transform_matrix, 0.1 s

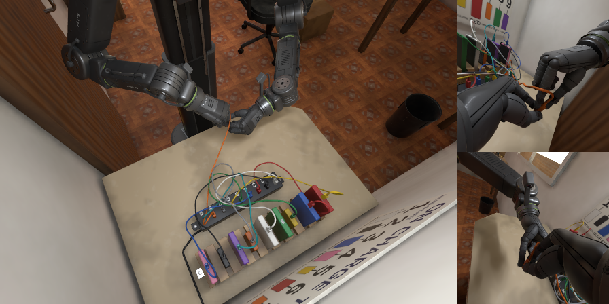R 339 -129 153, 0 17 -99, 75 65 11, 1, tips 12 28 105, 13 47 107, 5 36 56, -8 34 50, -17 33 45. L 344 -126 133, -62 -65 -44, -72 69 -2, 0, tips 13 -29 105, 15 -44 106, 5 -38 54, -8 -35 49, -18 -35 44. Base. Camera 671 -340 759, -35 25 -90, 57 82 1
right matrix: -0.665 0.747 0.002 0.339 0.737 0.655 0.170 -0.129 0.126 0.115 -0.985 0.153; gripper: 0.001; thumb: 0.012 0.028 0.105; index: 0.013 0.047 0.107; middle: 0.005 0.036 0.056; ring: -0.008 0.034 0.050; little: -0.017 0.033 0.045
left matrix: -0.319 -0.719 -0.618 0.344 -0.301 0.695 -0.653 -0.126 0.899 -0.023 -0.438 0.133; gripper: 0.000; thumb: 0.013 -0.029 0.105; index: 0.015 -0.044 0.106; middle: 0.005 -0.038 0.054; ring: -0.008 -0.035 0.049; little: -0.018 -0.035 0.044
base: 0.000 0.000 0.000

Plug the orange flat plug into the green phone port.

right matrix: -0.664 0.747 0.003 0.339 0.737 0.654 0.169 -0.129 0.125 0.114 -0.986 0.153; gripper: 0.000; thumb: 0.015 0.048 0.098; index: 0.018 0.026 0.098; middle: 0.005 0.036 0.055; ring: -0.008 0.034 0.049; little: -0.017 0.033 0.044
left matrix: -0.319 -0.719 -0.617 0.345 -0.301 0.694 -0.654 -0.125 0.899 -0.023 -0.438 0.134; gripper: 0.001; thumb: 0.015 -0.039 0.102; index: 0.016 -0.037 0.103; middle: 0.005 -0.037 0.054; little: -0.018 -0.034 0.044
